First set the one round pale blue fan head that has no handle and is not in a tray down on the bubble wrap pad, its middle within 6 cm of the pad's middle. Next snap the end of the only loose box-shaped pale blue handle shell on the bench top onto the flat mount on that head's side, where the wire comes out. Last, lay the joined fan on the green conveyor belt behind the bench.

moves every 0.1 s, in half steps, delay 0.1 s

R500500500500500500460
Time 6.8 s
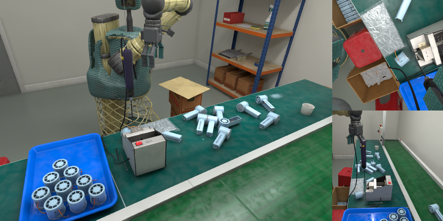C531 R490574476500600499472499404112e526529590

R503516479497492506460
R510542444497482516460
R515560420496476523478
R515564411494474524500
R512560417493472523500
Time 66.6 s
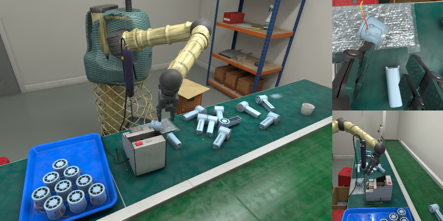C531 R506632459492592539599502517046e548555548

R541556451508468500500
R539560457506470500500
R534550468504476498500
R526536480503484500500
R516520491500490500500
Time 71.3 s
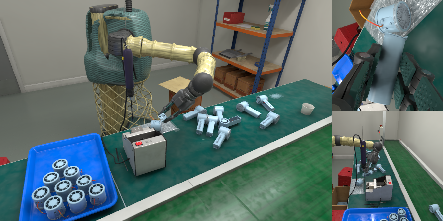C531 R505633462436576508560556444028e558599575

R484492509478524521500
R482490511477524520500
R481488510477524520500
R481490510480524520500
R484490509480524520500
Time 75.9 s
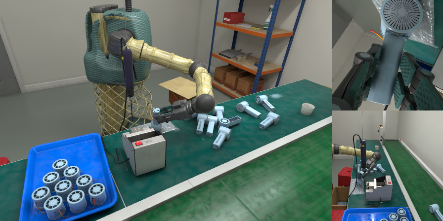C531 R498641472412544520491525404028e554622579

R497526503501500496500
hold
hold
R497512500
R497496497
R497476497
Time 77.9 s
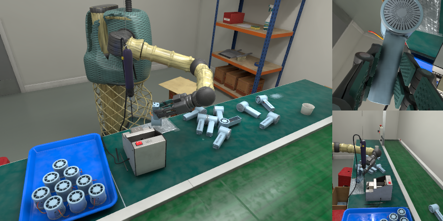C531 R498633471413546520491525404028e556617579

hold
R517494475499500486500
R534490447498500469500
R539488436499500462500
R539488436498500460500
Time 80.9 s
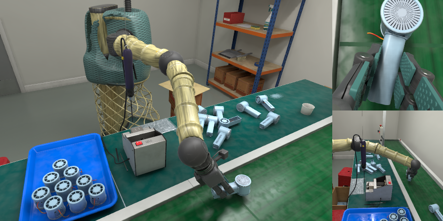C531 R557653377555582513523501403028e509579488

R502520510
R499514510
R500508508500500500500
R500502506
hold
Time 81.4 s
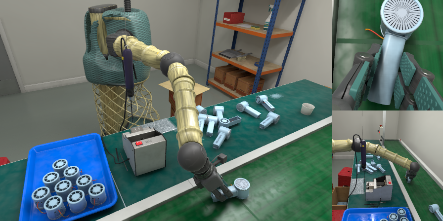C531 R557658378556582513523500403028e511581489

R499502501
hold
hold
hold
R497506497
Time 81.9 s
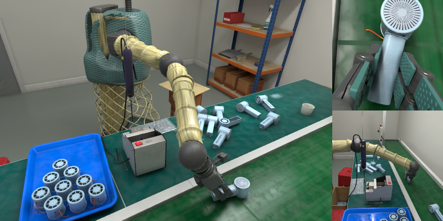C531 R557657379556582513523500403028e509582488

R494510495
R494508495
hold
hold
hold
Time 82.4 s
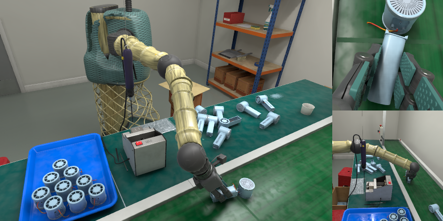C531 R557659378556582513523500403028e507584486

R483500492499494504500
R465498485496490510500
R455498484496492513500
R460496488498496511500
R468496493498498509500
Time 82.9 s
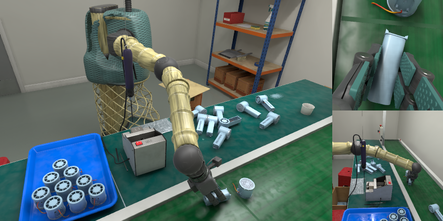C531 R549659375549586514528500404028e504586484

R482494500497498506500
R493492505
R499492507
R500494508499500501500
hold
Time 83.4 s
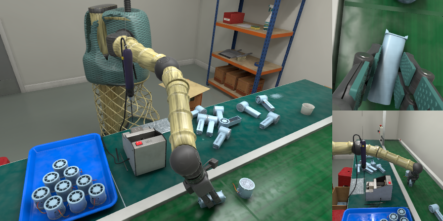C531 R545659373546588514529500404028e505584484

hold
hold
R500498506
R502498507
R502498510
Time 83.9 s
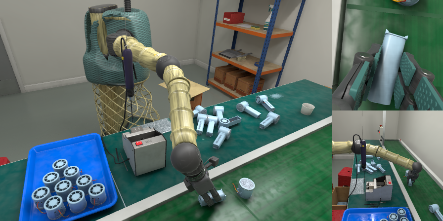C531 R546658374545588514529500404028e506583485

hold
hold
hold
R499504499
hold
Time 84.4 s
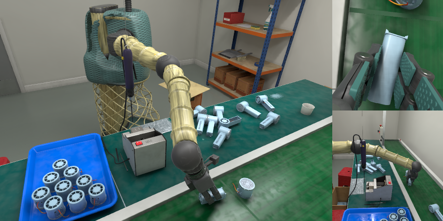C531 R546657375545588514529500404028e506584485

R517494502494500497500
R541482508486500495500
R556474513483502495500
R553474516486502498500
R542480516490500499500
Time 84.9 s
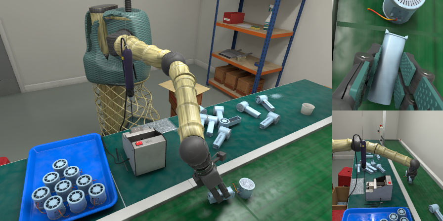C531 R554655376548588506528491404028e512581490

R533488514
R523500510
R510512504
R499520499
R497522495
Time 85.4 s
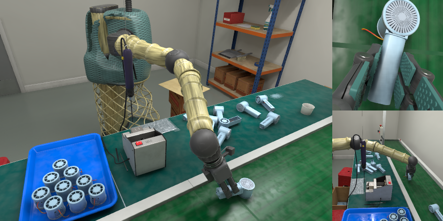C531 R561654379548588503528488405028e516580493

R498520496
R500512500
hold
hold
R495490506
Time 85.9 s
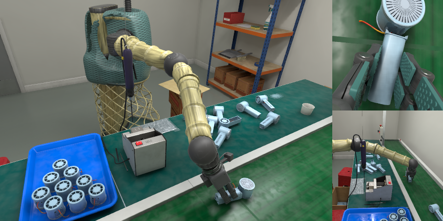C531 R561658377548587503528488405028e515583492

R485490502
R467492498
R450498493
R440502486499500499500
R432504482
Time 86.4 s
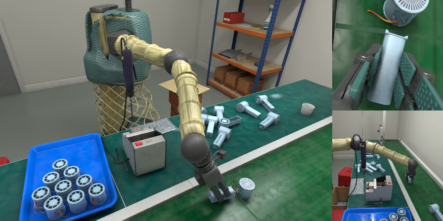C531 R553656377548588503528488405028e515581492

R438506482e482504487
R456502490e488504492
R477496498499500501500e497502497
R492492503
R502490507
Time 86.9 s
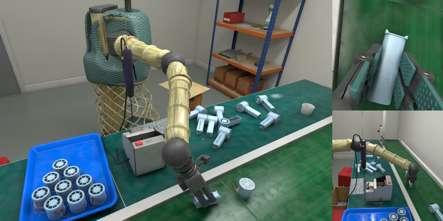C531 R541658372549587502528487405028e512581490

hold
hold
hold
R499498504
hold
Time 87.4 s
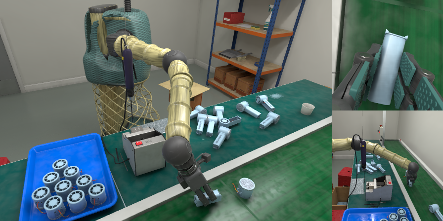C531 R541657373548588502528487405028e514579491

R497502500
hold
hold
hold
R528500498501500499500
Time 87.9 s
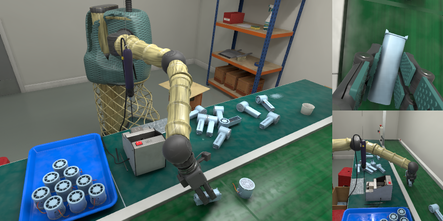C531 R541657374548588502528487405028e512581490

R561492507
R572488513
R565488515501500499500
R550488516
R536490514
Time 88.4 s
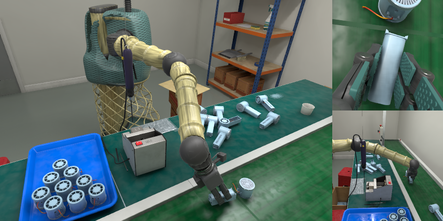C531 R555656374549587504528488405028e513581491

R523494510500500500500
R513498506
R506502503
hold
hold
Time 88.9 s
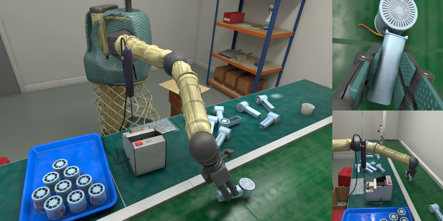C531 R561655377549587504528488405028e514582491

hold
hold
hold
R499492501
hold
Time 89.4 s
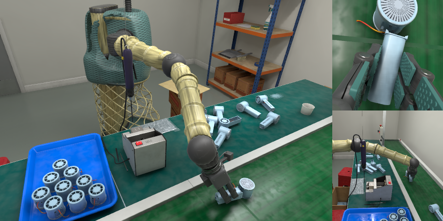C531 R560656375549587504528489405028e513583490

hold
R500498503
hold
R499500501
R502500504
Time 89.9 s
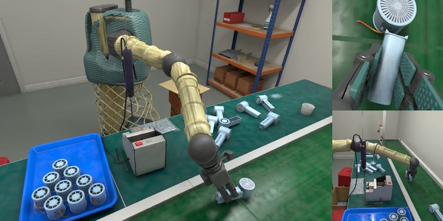C531 R560655375549587504528488405028e513583490

R505502507499500501500
R505506507
R503508505
R500508503
R500506503
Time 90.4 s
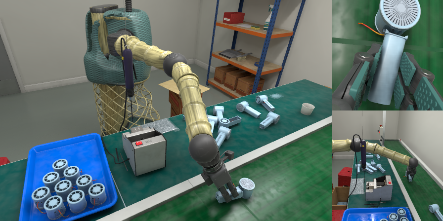C531 R561657377548588503528488405028e514584491

R500504503
hold
hold
R499496501
hold
R493496499
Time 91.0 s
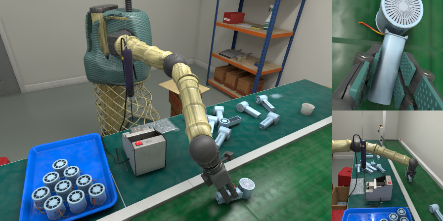C531 R561658377548588503528488405028e514584491

R481494497
R464494495
R450496493
R441496490
R437496489497498500500
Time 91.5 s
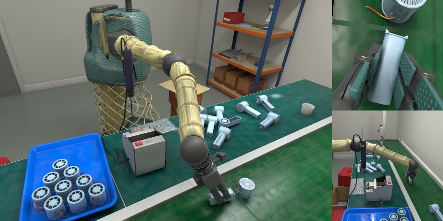C531 R552657375548587503528488405028e513583490

R443498489
R457498494
R474498496
R490496499
hold
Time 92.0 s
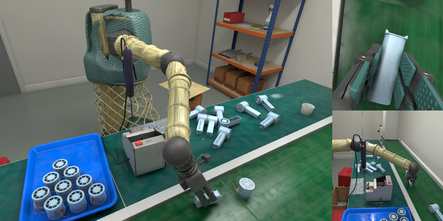C531 R541658372548587503529487405028e510581488

hold
hold
hold
hold
R500496506
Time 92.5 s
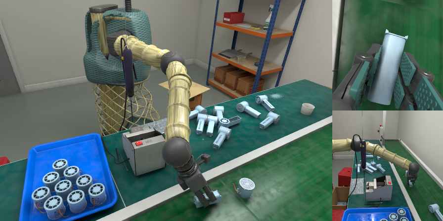C531 R541657372548588503529487405028e511581489

R502496507
hold
hold
hold
R503474524
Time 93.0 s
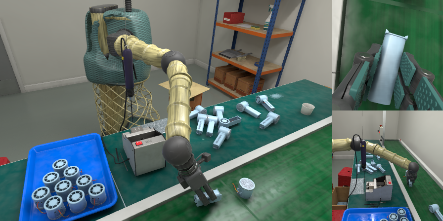C531 R541657373548588502529487405028e512580490

R507454549503500500500
R515454573506500503500
R519472590509498502500
R521484599510498504500
R518494605510498504500
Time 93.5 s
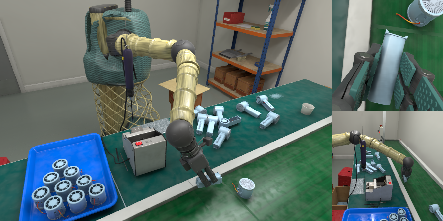C531 R544649389548587506529491405028e523570501

R518498605510496504500
R518504600510496504500
R515514586510498504500
R512526573509498502500e535506550
R512530559506498503500e528510541
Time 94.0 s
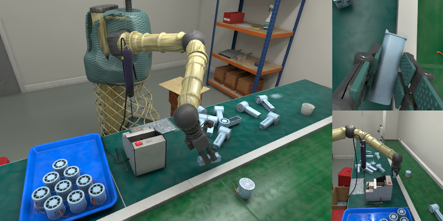C531 R548650415546588513531499405028e536564519

R508532545e520514529
R503530527
R501526514
R502516507
R502506504
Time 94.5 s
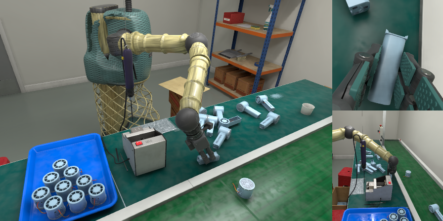C531 R550658423545588515531501405028e541568526

R500500503
R499500501
hold
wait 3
R499500499
hold
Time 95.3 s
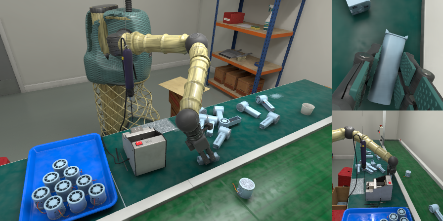C531 R550659423545588515531501405028e541568526

hold
hold
R500502500500500500516
hold
hold
hold
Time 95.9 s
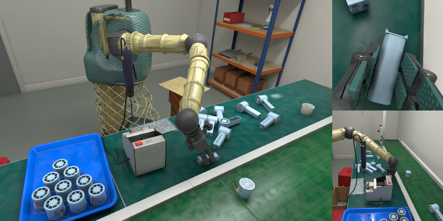C531 R550659423545588515531501405042e541569525

R499492501
R490468493500502500500
R482446481500504497530
R494444462500510492500
R514458445501516487500
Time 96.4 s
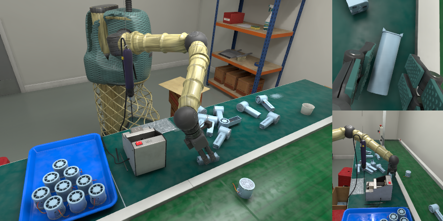C531 R548653421546588515530500405044e540565524

R533474430502520483500
R544482421502522480500
R547492418502524477500
R547500418502524477500
R547510421500524479500
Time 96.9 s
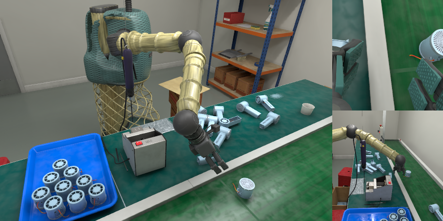C531 R557646402561579507512499401074e530563511

R543514428500524479500
R532510446499518483500
R521506465499512489500
R511502485
R503500497
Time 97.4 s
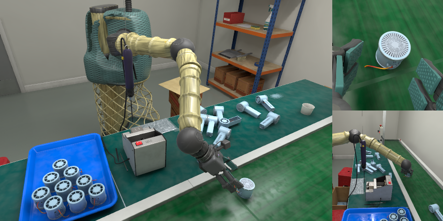C531 R566649385572569497495500400074e521569500

R501498501499502499500
hold
R503500503500500500496
R516512501
R530526500500498500500
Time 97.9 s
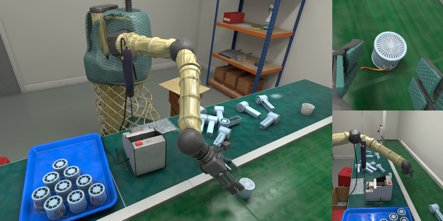C531 R567650384573568496494500400070e521570499

R534530501
R530528500
R524520500
R518514500499498499497
R513510501
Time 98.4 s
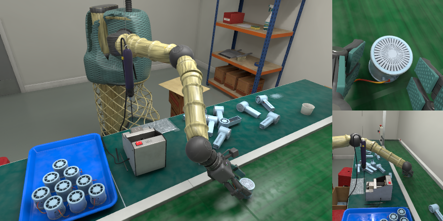C531 R575657384573568497495500400070e521577498

R507506501
R504502501
hold
R499498501
R499498501500500500480
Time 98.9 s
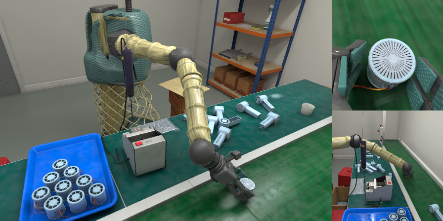C531 R577659384573568497496500400067e520579498

hold
hold
hold
hold
hold
R495468509499502504494
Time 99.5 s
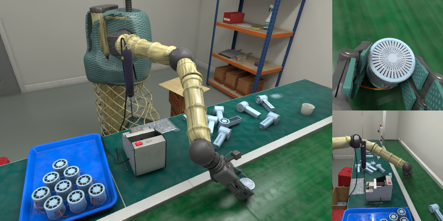C531 R577659384573568497496500400052e520579497

R485442519500502508500
R471438541502502518500e541452550
R455456562504504528500e552458565
R448470577505504534500
R441476581506504538500
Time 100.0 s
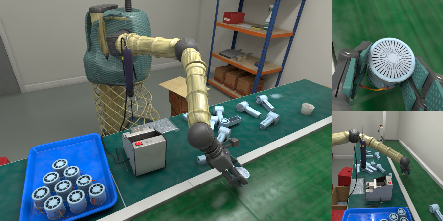C531 R570649391564576496493501400052e529568508

R435480581508506539500
R433484577508506539500
R432486576508504539500
R435482579508504539500
R437478583508506539500
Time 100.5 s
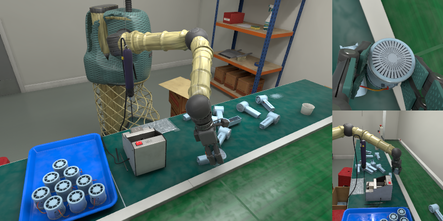C531 R553644412535594498487503401052e542562529

R434480583506506541500
R434484580506504541500
R432488582508506539500
R432496579508506539500e527540562
R429506579508506539500e526552561
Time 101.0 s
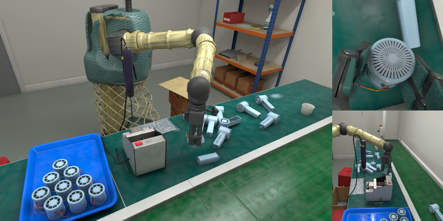C531 R535640433501600502481502402052e551565549

R426514576506506541500
R426516576508506539500
R426518576508506539500
R426518576508506539500
R426518576506506541500
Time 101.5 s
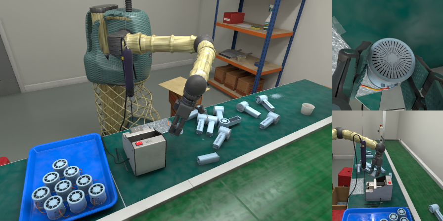C531 R515643454467594509475500403052e557579565

R426518576506506541500
R432520573506506538500
R441522563506504532500
R457528545506502524500
R474532525504502514500
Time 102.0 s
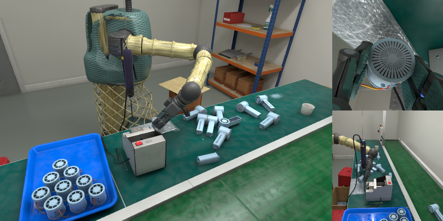C531 R497649473439578515471496404052e559596580

R489528512502502507500
R497520503
R500510500
hold
hold
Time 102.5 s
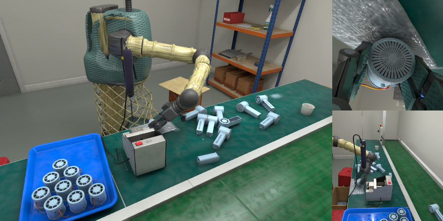C531 R493655476434573517470496405052e559603582

hold
R501502501
R501506501
R499506501
R499504501500500500510
R500502500500500500508
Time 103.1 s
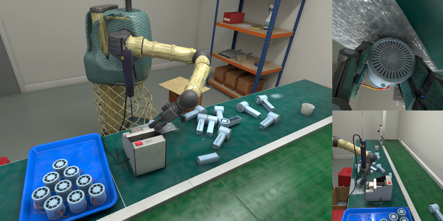C531 R493656476434573517470495405053e558603582

hold
hold
hold
hold
R499498501496500486500
R499496501491498471500
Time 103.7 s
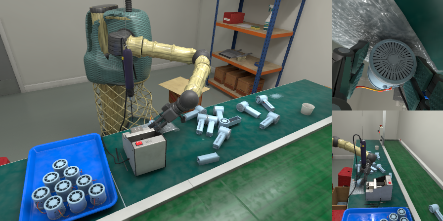C531 R493656476434573517470496405060e558603582

R496494502491498465500
R499496501491498465500
R500498500491498465500e501448490
R499496501491498465500
R496494502491500465500
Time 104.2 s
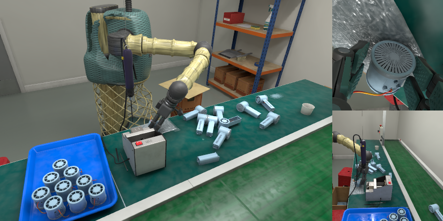C531 R493656476459591510470497405060e559590581

R497494500491500465500
R499494499491498465500
R499496501493498466500
R499496501493500472500e493464475
R497496500495500479500
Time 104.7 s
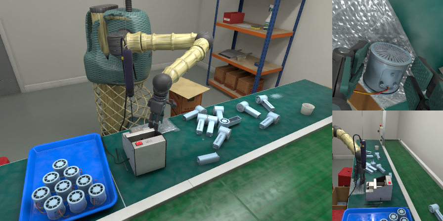C531 R492655476490599502471499404060e558575575

R500498500498498487500
hold
hold
hold
hold
